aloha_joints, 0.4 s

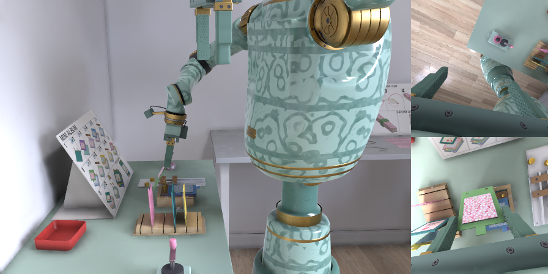R joints 46 61 -81 126 69 -90 -72, 327 -262 941, 18 -4 -98, -20 -98 0, 79. L joints -3 140 11 122 159 -80 53, 332 318 1292, 0 0 -100, 0 -100 0, 110. Torso joints 469. Base. Camera 495 935 1321, -23 -94 -25, -97 24 -1
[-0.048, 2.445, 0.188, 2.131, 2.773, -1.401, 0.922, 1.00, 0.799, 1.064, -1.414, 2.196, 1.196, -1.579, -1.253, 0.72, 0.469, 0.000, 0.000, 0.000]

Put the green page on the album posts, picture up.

[-0.047, 2.445, 0.188, 2.131, 2.772, -1.400, 0.923, 1.00, 0.559, 1.124, -1.505, 2.344, 0.567, -1.573, -0.988, 0.68, 0.469, 0.000, 0.000, 0.000]
